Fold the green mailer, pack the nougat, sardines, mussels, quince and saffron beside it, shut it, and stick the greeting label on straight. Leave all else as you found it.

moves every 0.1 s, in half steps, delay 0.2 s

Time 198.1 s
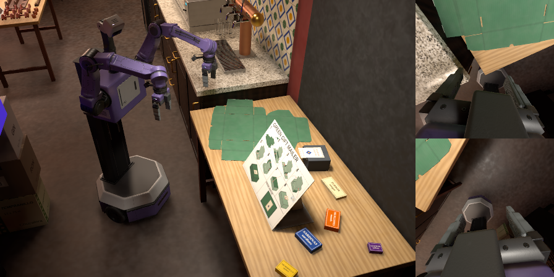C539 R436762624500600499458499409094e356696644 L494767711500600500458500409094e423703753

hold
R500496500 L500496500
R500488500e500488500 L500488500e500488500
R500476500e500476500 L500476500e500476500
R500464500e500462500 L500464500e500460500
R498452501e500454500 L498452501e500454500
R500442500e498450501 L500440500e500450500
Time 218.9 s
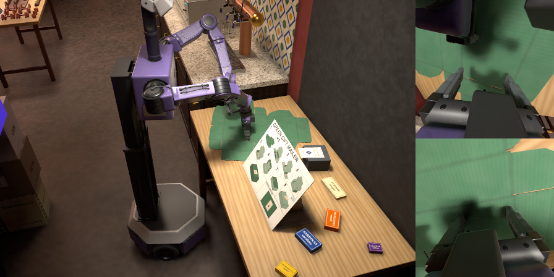C539 R548821656514599499490500400094e508713601 L537807689526597498404526510094e495694742

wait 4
L504504502
hold
hold
L474496504500500504495e490496514
L442492507500500508489e482488524
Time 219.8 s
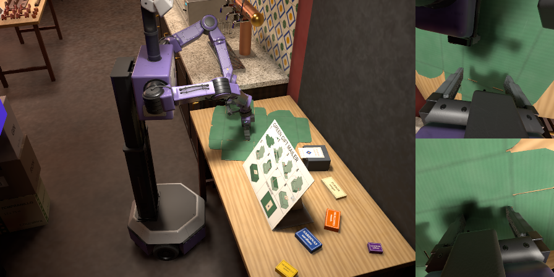C539 R548821656514599499490500400094e508713601 L537807689526597498404526509094e496694742

L412500511500500510500e478490528
L400514512502500512494e484496522
L392526512502500514500e488506520
L394532512502502514497e494512516
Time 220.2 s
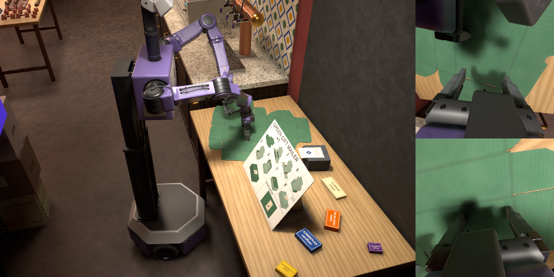C539 R548821656514599499490500400094e508713601 L529806690523597498403523509083e493693745

L408546511502502514500e502530514
L428556509502502512500e512540502
L458546505e512534498
L482526504e506516500
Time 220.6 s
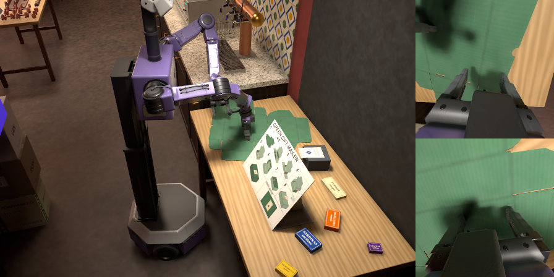C539 R548821656514599499490500400094e508713601 L510811692516599498402516510074e492695748

Le502504500
hold
hold
L506512500
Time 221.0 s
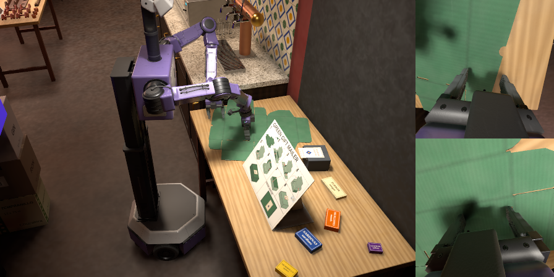C539 R548821656514599499490500400094e508713601 L504817692512599499401512511074e493700748

L508520500
L508524500
L510520500
L516514500
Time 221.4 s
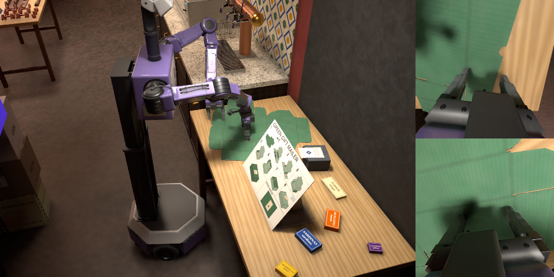C539 R548821656514599499490500400094e508713601 L504818692512599499401512511074e494701748

L522508498500500502500
L524508498500498502500
L526508498500498504500
L520514500500498508500
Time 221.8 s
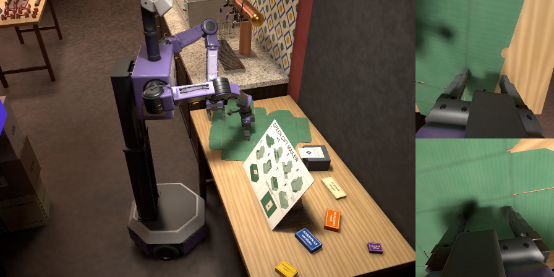C539 R548821656514599498490500400094e508713601 L505821692511599499401511511075e495702746

L514518500500500512500
L514518500502500510500
L514516500502500510494
L514512500502500518500
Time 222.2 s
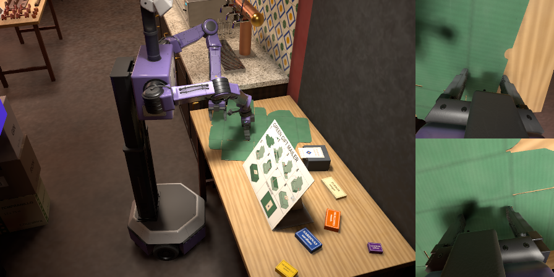C539 R548821656514599498490500400094e508713601 L506821692504600499401504511075e496701744

L516508500503500532500
L518504500505500540500
L518502500505498546504
L520502500505498546500
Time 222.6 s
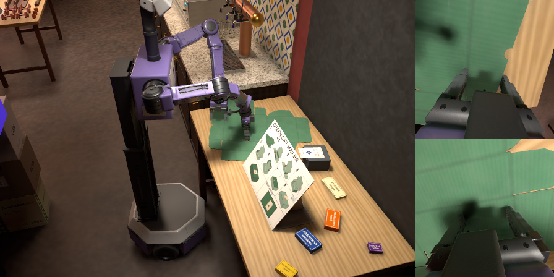C539 R548820656515599498490500400094e508714601 L506821692494600501401494511074e497700742

L522502500505498546500
L522502500505498546500
L524500500505496546500
L522500498505496546500e523552460
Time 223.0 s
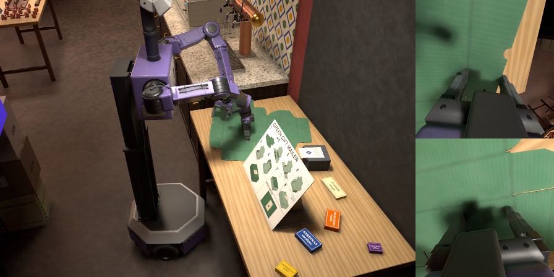C539 R548820656515599498490500400094e508713601 L507818692468595504406467511072e499704739

L522500498505496542500e519550462
L518502498504496520500
L510502500500496496500
L506500500498496478500
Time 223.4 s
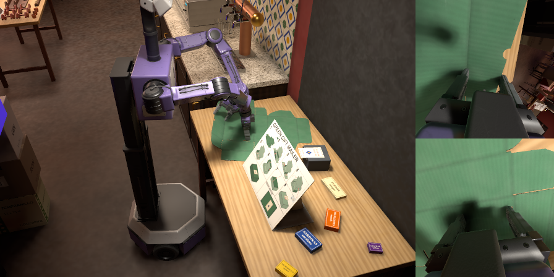C539 R548820656515599498490500400094e508713601 L509815692442581507419442510070e503711733

L504496500498496474500
L502498502498498468500
L498504502497500462526
L496512502495500458500
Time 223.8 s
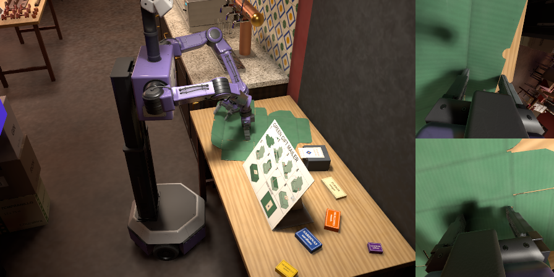C539 R548821656514599498490500400094e508713601 L509814692448585506415447509068e502709736

L496516502495500456500e482466524
L500518502495500456500e486468514
L502520500495500456500e490468506
L502524500495500456500e496474494
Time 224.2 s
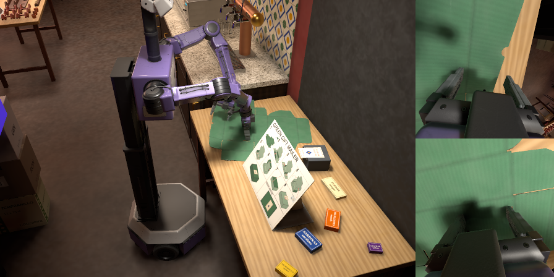C539 R548821656514599498490500400094e508713601 L508816692470595504405470510094e498701740

L502524500495502456500e500484490
L510514500495502464500e500490494
L518498498496502470500
L524476496496500474500
